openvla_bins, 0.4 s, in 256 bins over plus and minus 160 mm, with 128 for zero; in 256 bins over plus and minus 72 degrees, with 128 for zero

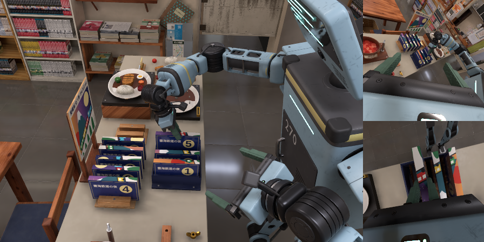R -13 53 1207, 41 71 58, -4 64 -77, 19. L 101 112 647, -52 -17 84, 64 -73 25, 110. Base. Camera 977, 2 -77 -64

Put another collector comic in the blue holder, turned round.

128 142 140 128 128 128 1 128 128 128 128 128 128 255 128 128 128
